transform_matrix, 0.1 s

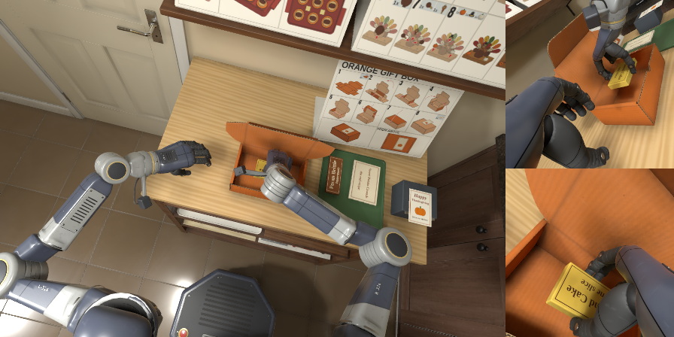R 557 4 997, 1 0 -100, 100 2 1, 55, tips 15 11 124, 24 81 125, 7 81 125, -10 43 56, -22 42 51. L 484 216 1062, 25 -34 -90, -53 73 -43, 53, tips 15 -13 125, 21 -81 125, 4 -81 125, -13 -81 122, -28 -84 109. Base. Camera 207 63 1876, 36 -1 -93, 23 -97 9
right matrix: -0.017 1.000 0.006 0.557 1.000 0.017 -0.004 0.004 -0.004 0.006 -1.000 0.997; gripper: 0.055; thumb: 0.015 0.011 0.124; index: 0.024 0.081 0.125; middle: 0.007 0.081 0.125; ring: -0.010 0.043 0.056; little: -0.022 0.042 0.051
left matrix: -0.809 -0.531 0.252 0.484 -0.588 0.733 -0.343 0.216 -0.003 -0.426 -0.905 1.062; gripper: 0.053; thumb: 0.015 -0.013 0.125; index: 0.021 -0.081 0.125; middle: 0.004 -0.081 0.125; ring: -0.013 -0.081 0.122; little: -0.028 -0.084 0.109
base: 0.000 0.000 0.000

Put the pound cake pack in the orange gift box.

right matrix: -0.017 1.000 0.011 0.560 1.000 0.017 -0.005 0.005 -0.005 0.011 -1.000 0.963; gripper: 0.040; thumb: 0.016 0.024 0.123; index: 0.023 0.074 0.125; middle: 0.007 0.075 0.124; ring: -0.011 0.043 0.056; little: -0.021 0.041 0.052
left matrix: -0.809 -0.531 0.252 0.485 -0.588 0.733 -0.342 0.216 -0.003 -0.425 -0.905 1.062; thumb: 0.016 -0.014 0.125; middle: 0.004 -0.080 0.124; ring: -0.013 -0.082 0.122; little: -0.027 -0.083 0.109
